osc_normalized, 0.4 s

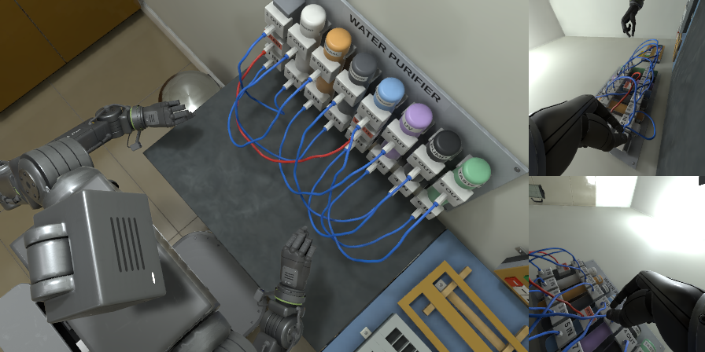R 345 -128 260, 89 29 -35, 17 49 85, 0, tips 13 32 105, 14 47 105, 6 36 63, -8 34 55, -18 33 50. L 361 309 112, 86 -23 -46, -21 65 -73, 0, tips 13 -32 105, 14 -47 105, 5 -37 62, -8 -34 55, -18 -32 50. Base. Camera 183 -177 1286, 17 19 -97, 74 -67 0

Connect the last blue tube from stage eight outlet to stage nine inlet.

[-0.135, -0.202, -0.119, -0.020, 0.013, -0.032, 1.00, 0.000, 0.000, 0.000, 0.000, 0.000, 0.000, 0.000, 0.000, 0.000, 0.000, 0.000, 0.000, 0.000, 0.000, 0.000, -0.162, -0.064, 0.040, -0.025, -0.002, 0.060, 1.00, 0.000, 0.000, 0.000, 0.000, 0.000, 0.000, 0.000, 0.000, 0.000, 0.000, 0.000, 0.000, 0.000, 0.000, 0.000, 0.000, 0.000, 0.000]
